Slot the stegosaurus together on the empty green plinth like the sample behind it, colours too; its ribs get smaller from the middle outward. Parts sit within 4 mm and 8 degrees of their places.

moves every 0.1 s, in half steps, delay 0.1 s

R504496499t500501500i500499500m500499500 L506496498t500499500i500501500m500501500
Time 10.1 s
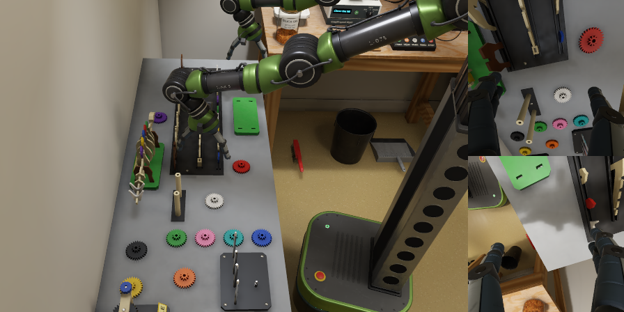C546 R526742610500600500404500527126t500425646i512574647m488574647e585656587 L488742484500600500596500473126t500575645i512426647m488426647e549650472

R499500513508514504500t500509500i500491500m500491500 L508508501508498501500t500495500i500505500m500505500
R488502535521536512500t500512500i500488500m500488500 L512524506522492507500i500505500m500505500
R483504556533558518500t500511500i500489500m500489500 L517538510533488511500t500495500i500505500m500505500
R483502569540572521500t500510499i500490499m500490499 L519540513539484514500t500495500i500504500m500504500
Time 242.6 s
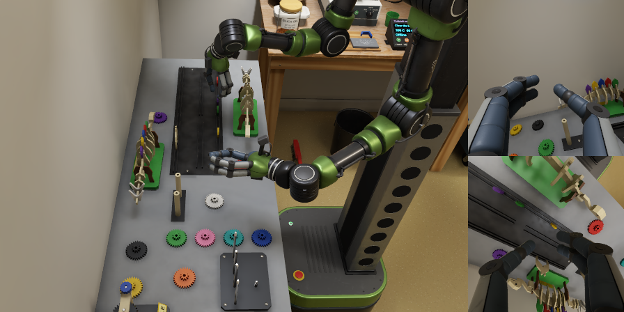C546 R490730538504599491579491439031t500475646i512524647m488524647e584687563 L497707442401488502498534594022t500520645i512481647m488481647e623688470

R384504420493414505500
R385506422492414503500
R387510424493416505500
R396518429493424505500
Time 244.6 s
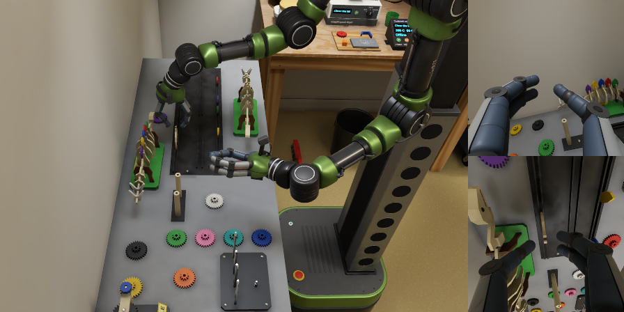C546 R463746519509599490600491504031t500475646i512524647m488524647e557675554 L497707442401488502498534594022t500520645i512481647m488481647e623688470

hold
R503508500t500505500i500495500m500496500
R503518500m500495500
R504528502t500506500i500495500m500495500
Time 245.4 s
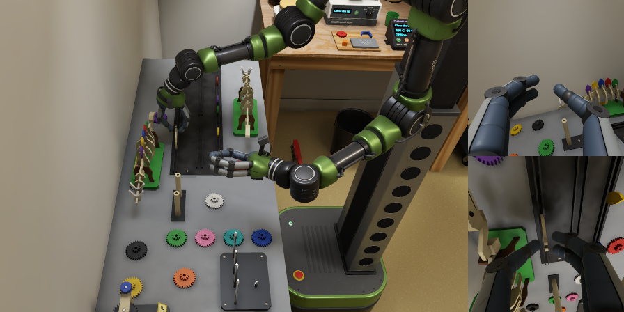C546 R463752519509599490600491504013t500485646i512516647m488516647e555674553 L497707442401488502498534594022t500520645i512481647m488481647e623688470

Rt500506500i500495500m500495500
Rt500506500i500494500m500495500
Rt500506500i500494500m500495500
Ri500494500m500495500
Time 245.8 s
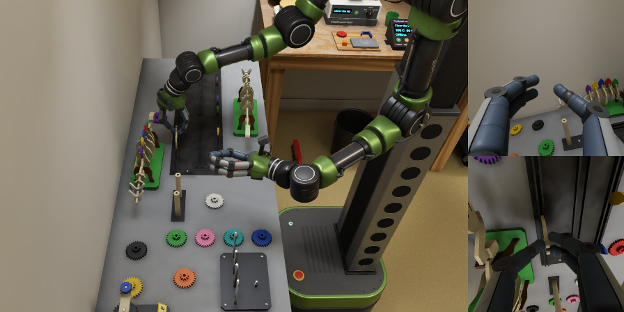C546 R464753519509599490600491504002t500491646i512511647m488511647e555674553 L497707442401488502498534594022t500520645i512481647m488481647e623688470

Rt500505497i500496498m500497498
R501496502t500512493i500491495m500491495
R501492502t500520488i500485492m500486492
R501482502t500520488i500484492m500484493
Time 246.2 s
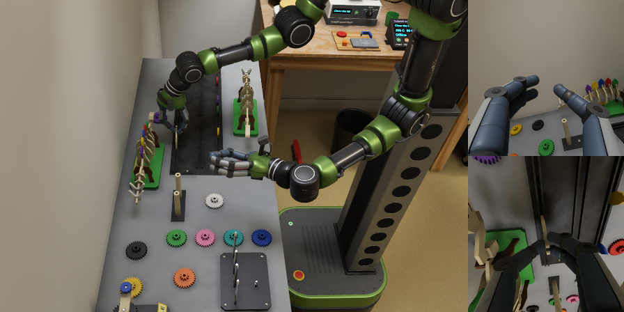C546 R463752519509599490600491504000t500493645i512509646m488510646e555674553 L497707442401488502498534594022t500520645i512481647m488481647e623688470

R503476500t500519489
R503480500
Rt500518490m500484493
hold
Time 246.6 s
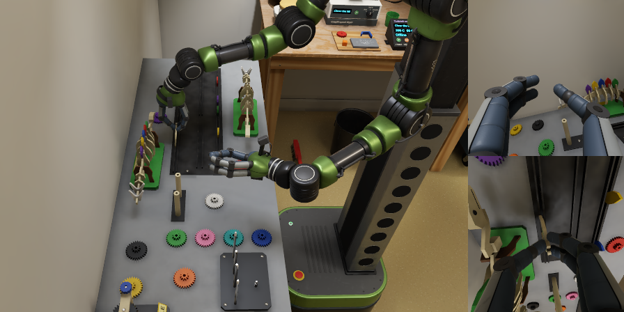C546 R463749519509599490600492504000t500493644i512509646m488510646e556675553 L497707442401488502498534594022t500520645i512481647m488481647e623688470

hold
R501468502
R505438504500504500500
R522412514499514498500
R544404527500528497500
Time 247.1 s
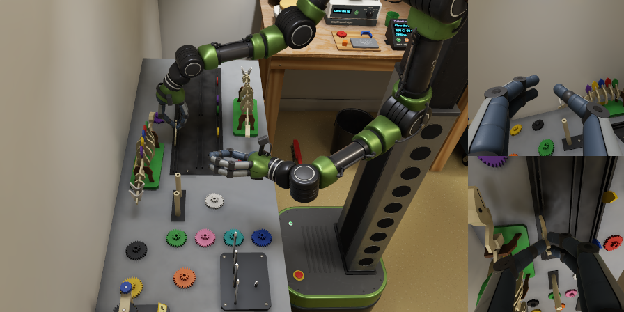C546 R464742520509599490600491502000t500493644i512509646m488510646e558676554 L497707442401488502498534594022t500520645i512481647m488481647e623688470

R573412547499550496500
R596426562498570494500
R610440571497582495500
R615446575498588497500
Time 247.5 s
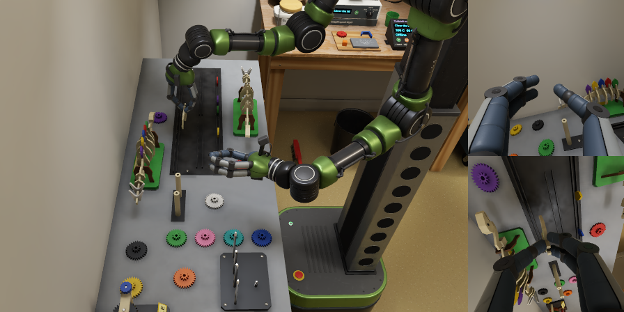C546 R475730527507599487596489475000t500493644i512509646m488510646e571683559 L497707442401488502498534594022t500520645i512481647m488481647e623688470

R616448577498590497500
R618448576498590497500
R618446576497590495500
R619448577497590495500
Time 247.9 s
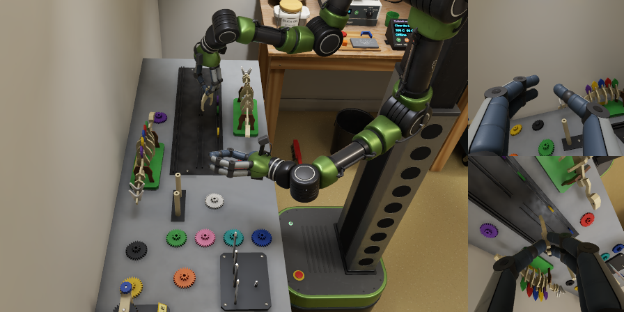C546 R494721539500598482572487432000t500493644i512509646m488510646e587688564 L497707442401488502498534594022t500520645i512481647m488481647e623688470

R619456577496590498500
R619472577494590499500
R612510570496582498500
R599550562498572497500
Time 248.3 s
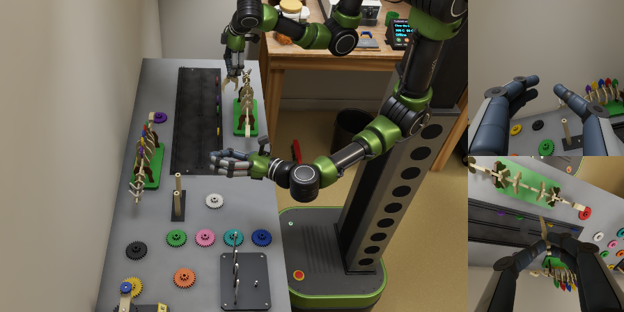C546 R513714551491598481529484406000t500493644i512509646m488510646e602690569 L497707442401488502498534594022t500520645i512481647m488481647e623688470

R571580545500552497500
R545592529500534497500
R522586514
R509572506500508500500
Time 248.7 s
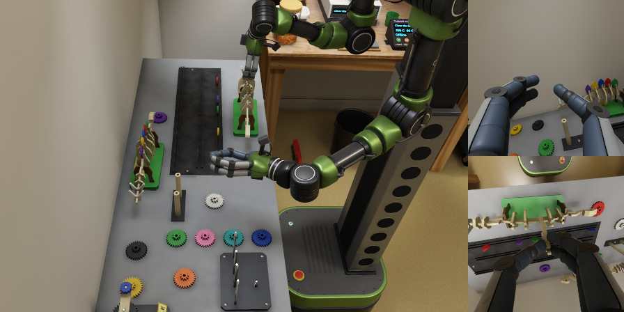C546 R524727559487598483501483401000t500493644i512509646m488510646e613689572 L497707442401488502498534594022t500520645i512481647m488481647e623688470

R504546502
hold
hold
hold
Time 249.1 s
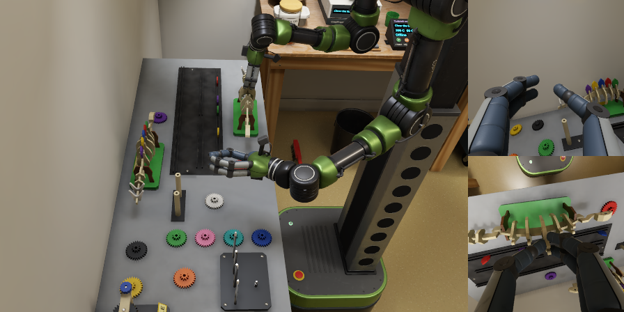C546 R524734559487598483498483401000t500493644i512509646m488510646e614689573 L497707442401488502498534594022t500520645i512481647m488481647e623688470

Rt500517491i500483492m500483492
hold
R502500499
R503504498
R503506498
R504508499502502499500
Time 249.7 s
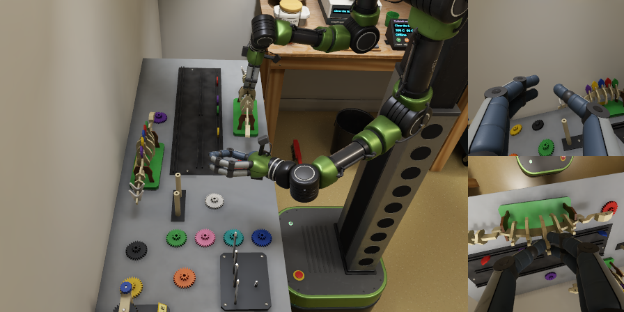C546 R525735559487598483498483401000t500493644i512509646m488510646e614689573 L497707442401488502498534594022t500520645i512481647m488481647e623688470

R503508500
R503508500
R501508502
R501508502
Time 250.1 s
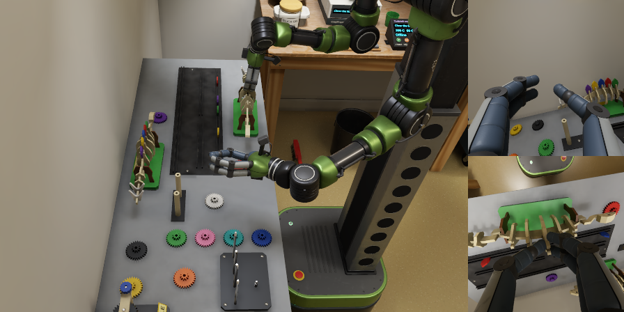C546 R525736559487598484498484401000t500493644i512509646m488510646e614689573 L497707442401488502498534594022t500520645i512481647m488481647e623688470

R503510500
R503512500
R503512500
R503512500
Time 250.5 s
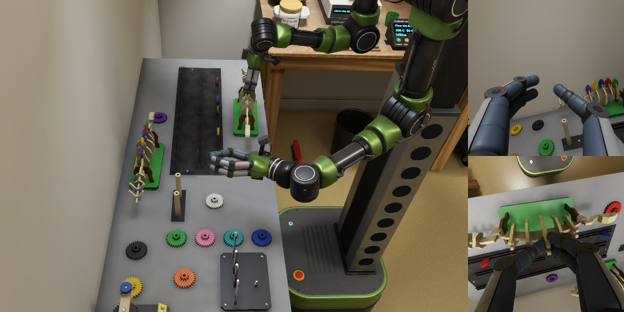C546 R525737559487598484498484401000t500493644i512509646m488510646e614689573 L497707442401488502498534594022t500520645i512481647m488481647e623688470

R503512500
R503512500
R503512500
R503508500
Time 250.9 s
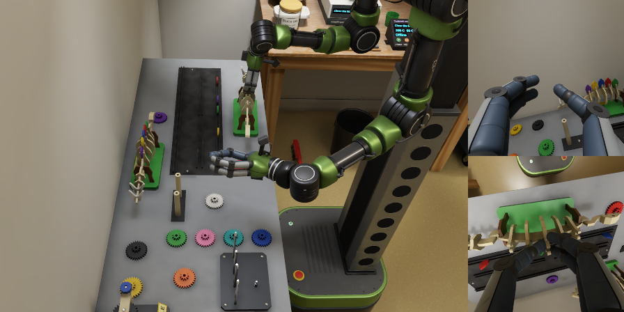C546 R525739559487598484498484401000t500493644i512509646m488510646e614689573 L497707442401488502498534594022t500520645i512481647m488481647e623688470

hold
hold
R502502499t500513494i500487494m500487494
R503498498t500504498i500495498m500495498
R502498496t500499500i500501500m500501500
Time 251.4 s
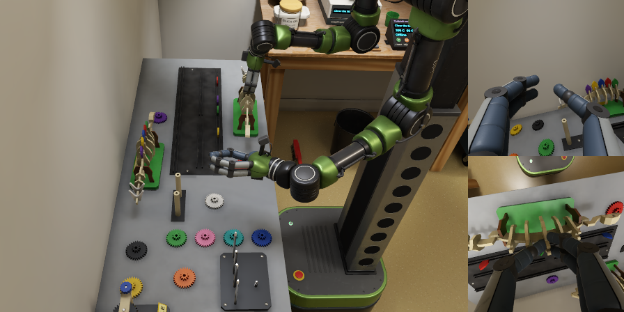C546 R525739559487598484497484401000t500493645i512509646m488510646e614689573 L497707442401488502498534594022t500520645i512481647m488481647e623688470

R502496496t500498500i500502500m500502500
R502490496t500498500i500503500m500503500
R502482496
R503466498m500501500
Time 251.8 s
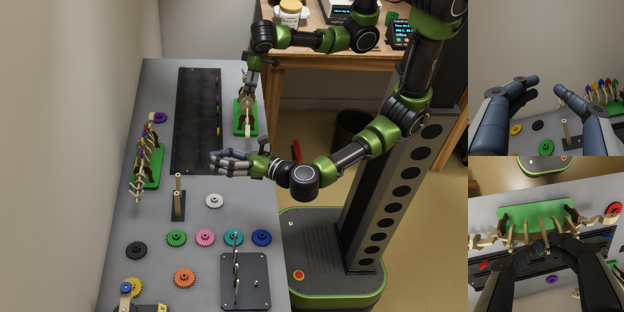C546 R525738558487598484497484401005t500489645i512512646m488512646e614689573 L497707442401488502498534594022t500520645i512481647m488481647e623688470

R502454496t500500499
R501460487509498499500t500501499m500499500
R498474477515496497500
R499488478514496495500t500498500m500500501
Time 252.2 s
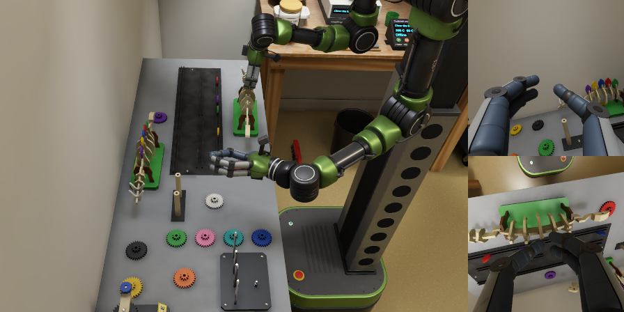C546 R525731557488598488498487401005t500489644i512512646m488512646e612689573 L497707442401488502498534594022t500520645i512481647m488481647e623688470

R500494486t500497501m500501500
Rm500501500
R503500500502500499500t500498501
hold
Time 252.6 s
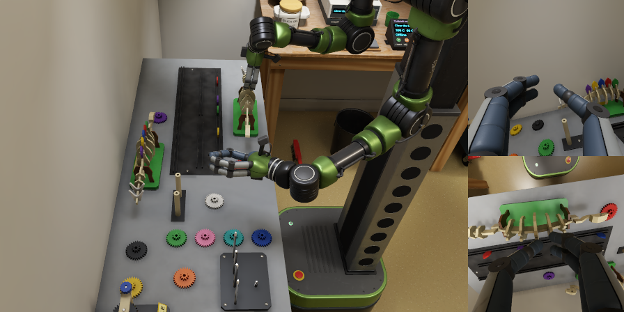C546 R524731555490599491499491400008t500487645i512512646m488513646e609690572 L497707442401488502498534594022t500520645i512481647m488481647e623688470

hold
R504504502
R506508501501500502500
R507510503
R506508501
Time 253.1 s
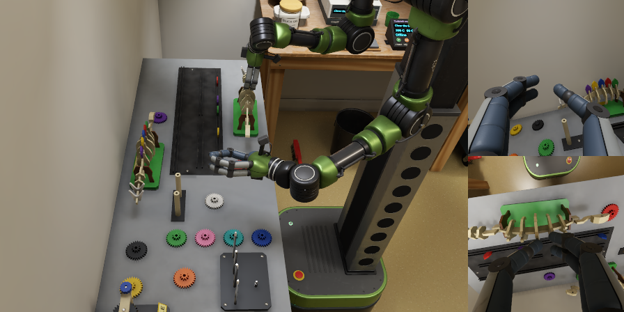C546 R525732555490599492499492400009t500486645i512512646m488513646e610690572 L497707442401488502498534594022t500520645i512481647m488481647e623688470

R504508502
R503510500
R501512502
R501514502t500498501
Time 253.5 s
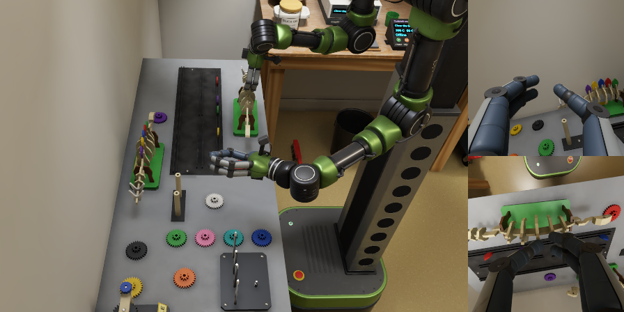C546 R525733555489599492499492400007t500488645i512512646m488513646e610689573 L497707442401488502498534594022t500520645i512481647m488481647e623688470

R501514502t500497501
R501514502
R501512502t500496501
R501512502
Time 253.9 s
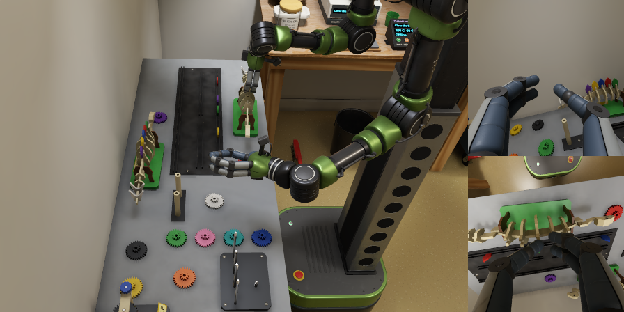C546 R525735555489599492499492400007t500488644i512512646m488513646e611689573 L497707442401488502498534594022t500520645i512481647m488481647e623688470

R501512502t500495502
hold
Rt500494503
Rt500493503
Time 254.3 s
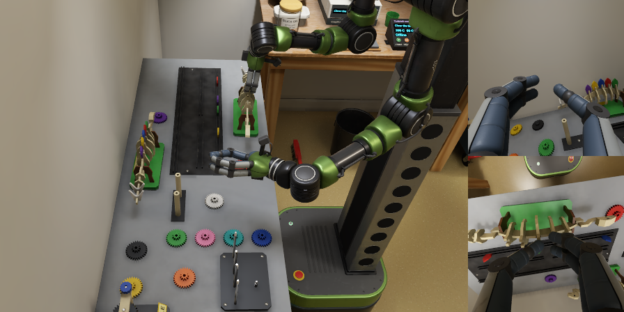C546 R525735556489599492499492400007t500488644i512512646m488513646e611689573 L497707442401488502498534594022t500520645i512481647m488481647e623688470

Rt500493504
Rt500492504
hold
Rt500491504
hold
Rt500490504
hold
Rt500490504
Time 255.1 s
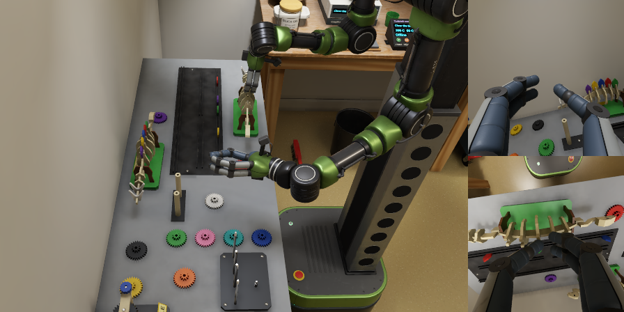C546 R525735556489599493499492400008t500487645i512512646m488513646e611689573 L497707442401488502498534594022t500520645i512481647m488481647e623688470

Rt500490504
hold
Rt500490503
Rt500490503
Rt500489503
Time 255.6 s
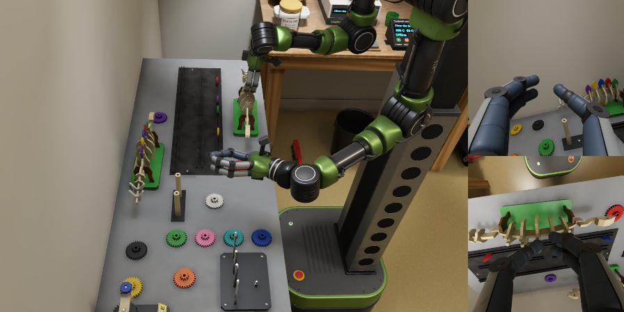C546 R525734555489599493499492400008t500487645i512512646m488513646e611689573 L497707442401488502498534594022t500520645i512481647m488481647e623688470

hold
R502516503
R502518503
hold
Rt500489504
hold
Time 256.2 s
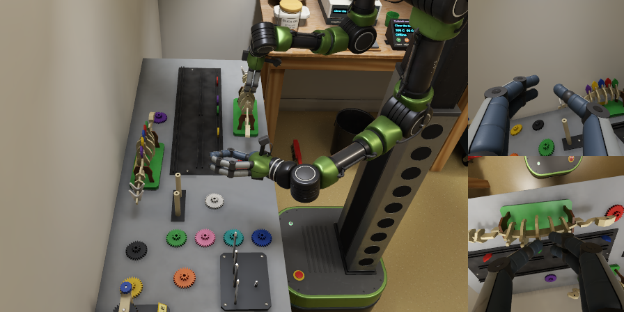C546 R525734556489599493499493400008t500487645i512512646m488513646e611689573 L497707442401488502498534594022t500520645i512481647m488481647e623688470

hold
hold
hold
Rt500488505
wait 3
Rt500487504
hold
hold
R501510502
R503502500500500500500t500486504
R503496500
R503490500
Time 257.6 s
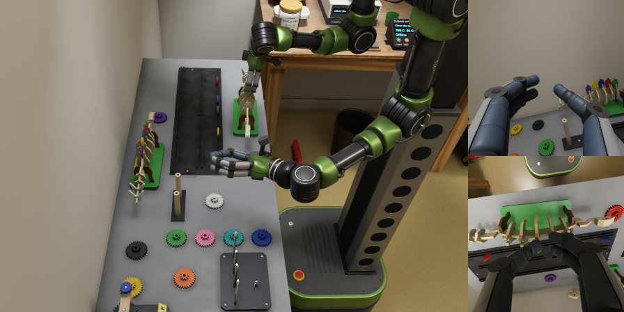C546 R525735555489599493499493400018t500477649i512512646m488513646e611690573 L497707442401488502498534594022t500520645i512481647m488481647e623688470

R503480500t500505498
R503474500t500511496
R503480500
Rt500506498
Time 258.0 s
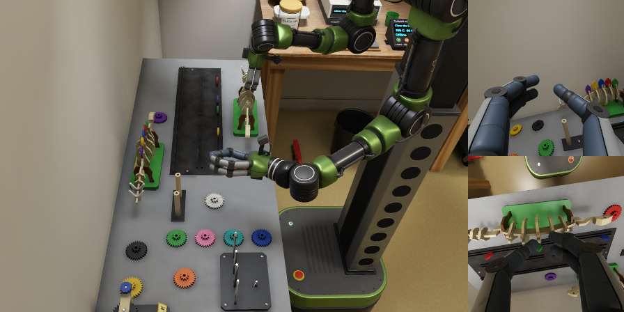C546 R525731556489599493499493400011t500484646i512512646m488513646e611690573 L497707442401488502498534594022t500520645i512481647m488481647e623688470

R502496499
hold
hold
hold
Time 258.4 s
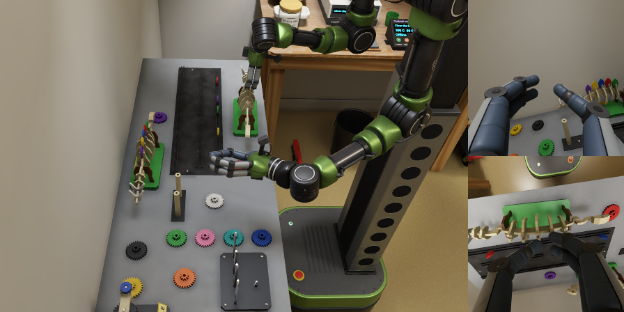C546 R525731555489599493499493400010t500485645i512512646m488513646e611689573 L497707442401488502498534594022t500520645i512481647m488481647e623688470

R488488511501478492500t500496500i500505500m500505500
R473478521503454483500t500489500i500511500m500511500
R456480534506428474500t500490500i500511500
R445492539510412469500
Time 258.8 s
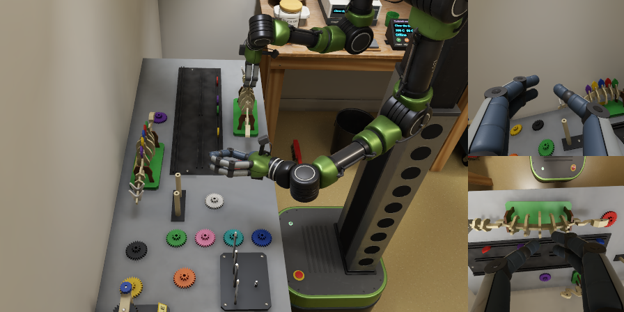C546 R522728558498600493519493402026t500477646i512520646m488521646e606690571 L497707442401488502498534594022t500520645i512481647m488481647e623688470

R438502544513402466500
R438512544518398467500
R439528546524398471500
R441548542529398475500
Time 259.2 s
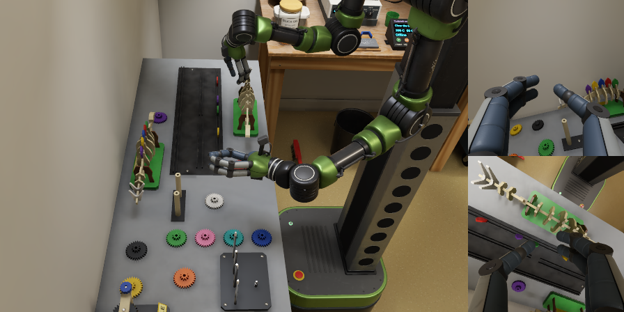C546 R510731566520598510573492432031t500475646i512524647m488524646e596689568 L497707442401488502498534594022t500520645i512481647m488481647e623688470

R443572541532398480500
R446592541533400484500
R452598536532410490500
R460594531528422495500
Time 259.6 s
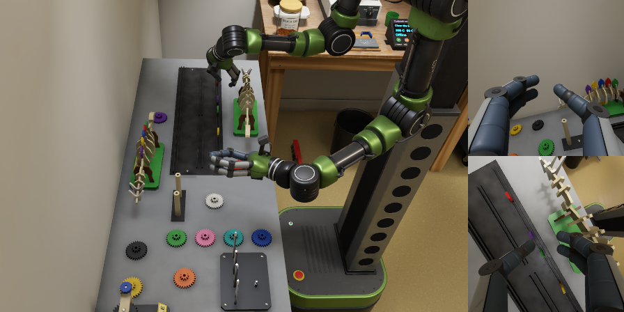C546 R501745573516591538597492478031t500475646i512524647m488524646e593689568 L497707442401488502498534594022t500520645i512481647m488481647e623688470

R473580521520444498500
R485564513513464501500
R493540507506482501500
R500520503
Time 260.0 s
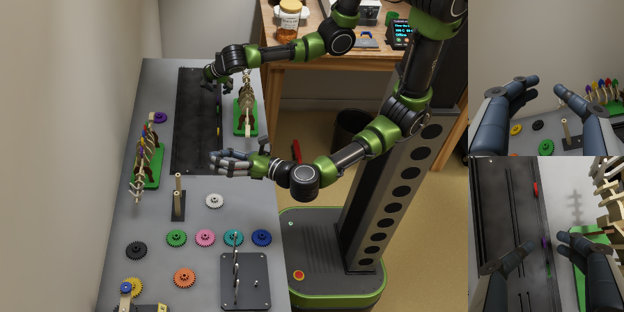C546 R498755576508588547600492498031t500475646i512524647m488524646e594689568 L497707442401488502498534594022t500520645i512481647m488481647e623688470

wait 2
R503500500
hold
R503504500t500505500i500495500m500495500
R503514500
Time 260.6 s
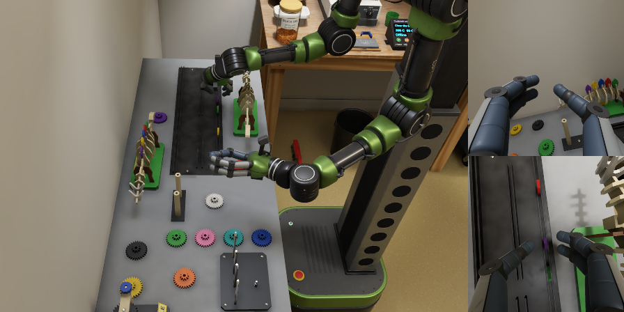C546 R498756576507588547600492499031t500475646i512524647m488524646e594689568 L497707442401488502498534594022t500520645i512481647m488481647e623688470

R503526500t500505500i500495500
R502536499t500505500i500495500m500495500
R502538499t500505500i500495500m500496500
R502534499t500505500i500495500m500496500
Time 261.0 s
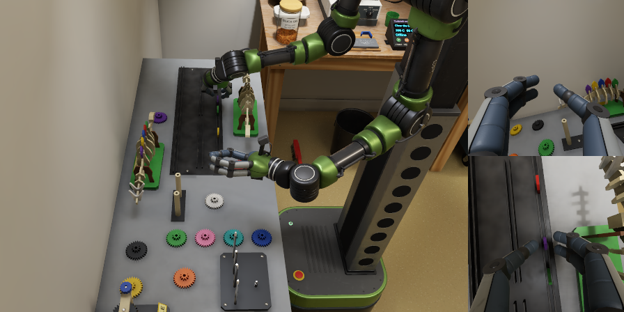C546 R498760576508588547600492499019t500482646i512518647m488518646e593689568 L497707442401488502498534594022t500520645i512481647m488481647e623688470

R503524500t500505500i500495500m500495500
Rt500505500i500495500
Rt500505500i500495500m500495500
Rt500505500i500495500m500495500
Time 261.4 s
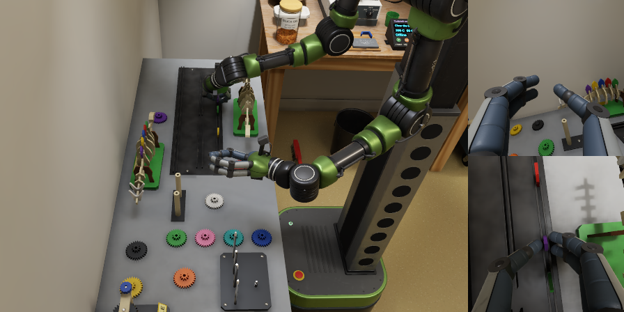C546 R498764576508588547600492499008t500487646i512512647m488513646e592689567 L497707442401488502498534594022t500520645i512481647m488481647e623688470

Rt500505500i500495500m500495500
Rt500501500i500495500m500495500
R500498500t500504498i500497499m500497499
R500494500t500511494i500492496m500493496
